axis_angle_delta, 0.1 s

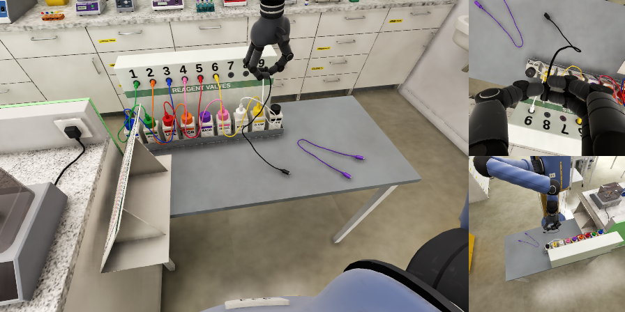R 741 -292 1125, 6 -7 -100, -7 99 -8, 5, tips 0 -16 159, 15 10 160, -15 12 161. Base. Camera 131 -26 1506, 62 -16 -77, -25 -97 0

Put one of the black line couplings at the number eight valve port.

position: 3.8 1.0 -1.8; rotation: -0.54 0.80 -0.26 4.0; gripper: 0.0; thumb: 0.0 1.2 -0.7; index: 0.0 -0.9 -0.5; middle: 0.0 -1.1 -0.6
base: 0.0 0.0 0.0
